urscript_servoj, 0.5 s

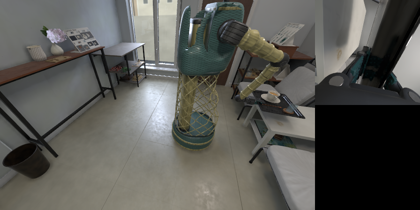R joints 70 -10 13 84 20 105 81, 667 -52 608, 97 -24 -6, 6 -4 100, 7. Torso joints 739. Base. Camera -375 -1203 1409, -7 80 -60, 100 6 -3
servoj([1.2240, -0.1831, 0.2313, 1.4649, 0.3540, 1.8360, 1.4188])
rq_move(238)
set_torso([0.739])
set_base([0.000, 0.000, 0.0000])

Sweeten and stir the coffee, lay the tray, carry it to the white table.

servoj([1.0601, -0.1942, 0.1832, 1.2148, 0.3163, 1.8132, 1.4308])
rq_move(255)
set_torso([0.737])
